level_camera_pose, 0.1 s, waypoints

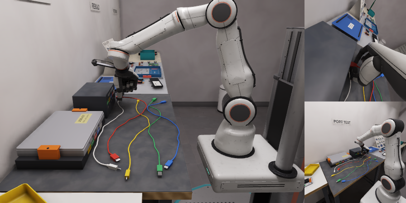R -156 380 1047, -5 100 0, 10 0 100, 2, tips 24 51 153, 28 85 156, 9 64 89, -14 60 80, -31 60 72. Base. Camera 417, 0 35 94, 100 0 0
R461595512495600500510500600002t500500500i500500500m500500500r500500500l500500500 B500500500

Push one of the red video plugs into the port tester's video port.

R459595511496600500509500600000t503521489i501479489r500501499l501500500
